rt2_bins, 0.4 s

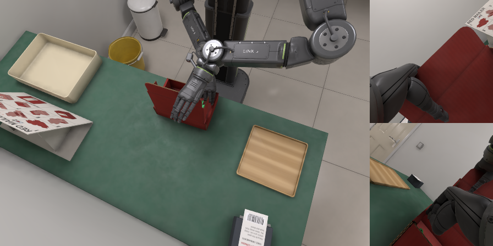R 417 119 80, 53 23 -82, 75 33 58, 0, tips 17 37 68, 14 40 104, 5 37 62, -9 34 56, -19 33 50. L 540 62 224, 48 -9 -87, -85 17 -49, 81, tips 13 10 103, 18 -89 104, 3 -90 105, -11 -90 103, -24 -88 86. Base. Camera 778 244 869, -29 -22 -93, -40 91 -9

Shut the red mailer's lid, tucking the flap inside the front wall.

0 127 128 128 128 128 128 255 128 128 128 128 128 128 128 128 128 128 128 128 128 128 128 112 125 121 121 93 129 0 128 128 128 128 128 128 128 128 128 128 128 128 128 128 128 128 128 128
